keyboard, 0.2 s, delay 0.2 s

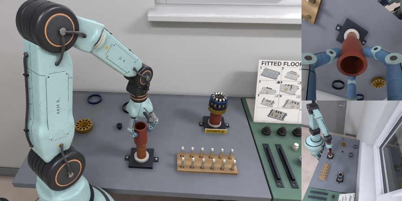R -45 714 736, 0 100 0, -100 0 6, 48, tips 0 -31 146, 28 16 146, -27 16 146. Base. Camera 1755, 0 62 79, 100 1 0

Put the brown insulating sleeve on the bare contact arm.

> f4 x14
